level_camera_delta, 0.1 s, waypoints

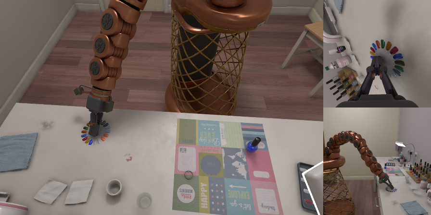R -257 597 322, -28 74 -61, 31 68 67, 0. Camera 614, -3 82 58, 100 3 0

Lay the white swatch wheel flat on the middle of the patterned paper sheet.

R502504502500500500501
